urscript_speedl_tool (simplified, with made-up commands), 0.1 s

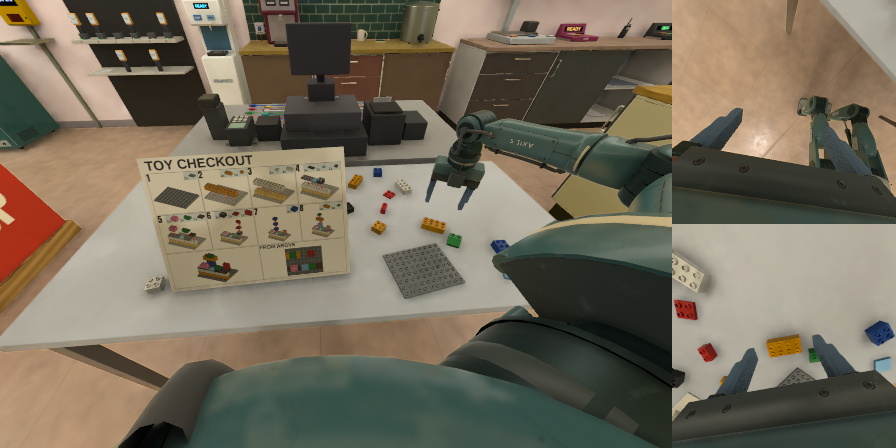R 306 416 514, 0 100 1, 92 1 -38, 77. L -462 253 -70, 0 100 0, 88 0 48, 110. Base. Head -29 45. Camera 500, 0 70 71, 100 0 0

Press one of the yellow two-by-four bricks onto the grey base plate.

right: speedl(in_tool([-0.081, -0.014, 0.039, -0.01, 0.02, 0.06]), a=5)
right: rq_move(76)
left: speedl(in_tool([0.000, 0.000, 0.000, 0.00, 0.00, 0.00]), a=5)
left: rq_move(0)
set_base([0.000, 0.000, 0.00])
set_head([0.00, 0.00])
